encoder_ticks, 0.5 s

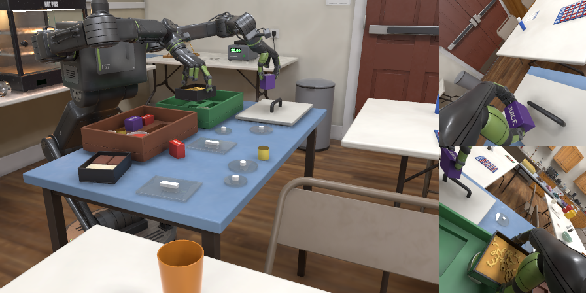R joints 102 0 -90 107 -119 91 -85, 398 127 135, 6 -1 -100, 97 22 6, 88, tips 14 -4 125, 23 100 126, 6 97 125, -10 43 56, -22 42 51. L joints 106 62 -99 100 -117 108 -71, 484 428 146, 0 0 -100, -21 -98 0, 43, tips 15 -17 124, 24 -75 125, 7 -75 125, -10 -42 56, -22 -42 51. Torso joints 319. Base. Camera 1422 -825 417, -65 68 -34, 72 69 -1
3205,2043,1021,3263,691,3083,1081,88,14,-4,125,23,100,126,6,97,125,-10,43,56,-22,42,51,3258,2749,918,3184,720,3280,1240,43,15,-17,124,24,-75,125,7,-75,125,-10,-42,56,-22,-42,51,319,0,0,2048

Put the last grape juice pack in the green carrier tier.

3205,2052,1022,3271,691,3082,1081,73,15,32,125,22,84,129,6,78,124,-10,43,56,-22,42,51,3259,2743,919,3185,722,3286,1245,28,18,-52,114,22,-57,121,6,-57,120,-11,-43,56,-21,-41,51,319,-27,100,2103
